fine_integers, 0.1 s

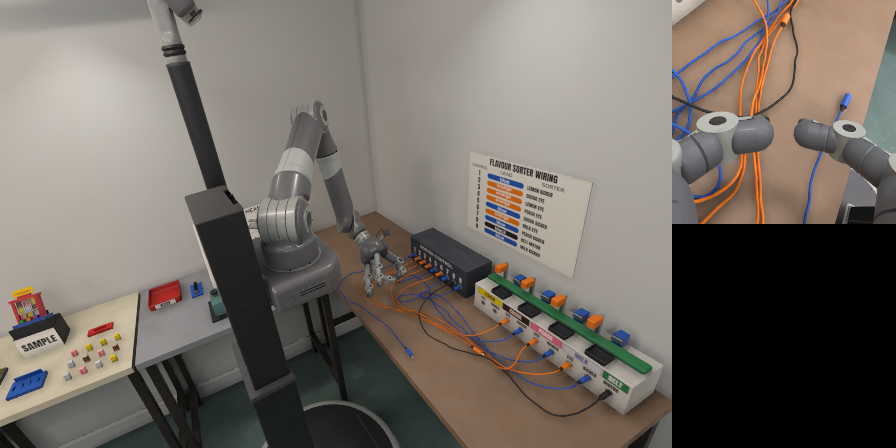R 410 35 146, 18 -81 -56, -91 -36 23, 13, tips 0 -19 158, 30 125 157, 0 17 160, -30 125 156. Base. Camera -148 -779 882, 36 82 -45, 88 -46 -14
40970,3472,14577,19720,-11745,8365,1339,0,-1947,15757,3034,12470,15697,0,1722,16011,-3034,12475,15648,0,0,0

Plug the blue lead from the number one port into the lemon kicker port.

38364,-34,13071,18724,-13419,7516,1362,0,-1921,15781,3034,12427,15740,0,1692,15969,-3034,12481,15641,12,0,-3
